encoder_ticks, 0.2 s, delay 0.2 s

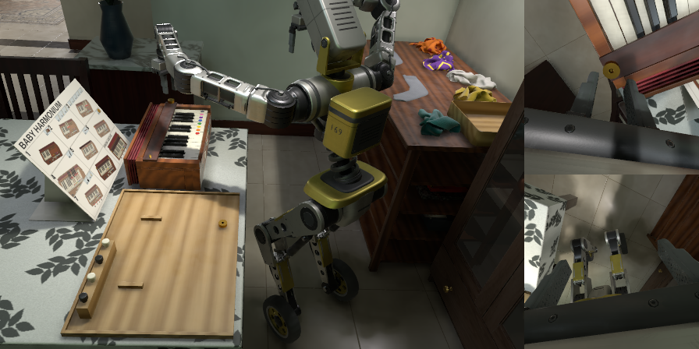R joints 141 40 -109 102 -50 97 -121, 370 -162 334, 0 0 -100, 0 -100 0, 110. L joints 97 33 -88 49 -89 99 -149, 586 308 183, 0 0 -100, -26 97 0, 33. Torso joints 329. Base. Camera -696 882 824, 61 -51 -60, -60 -80 6
3647,2498,806,3212,1478,3152,667,110,3156,2428,1051,2611,1032,3173,357,33,329,0,0,2048

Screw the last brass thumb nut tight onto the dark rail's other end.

3648,2499,806,3214,1479,3152,668,110,3157,2430,1051,2616,1032,3173,360,33,329,-52,0,2036
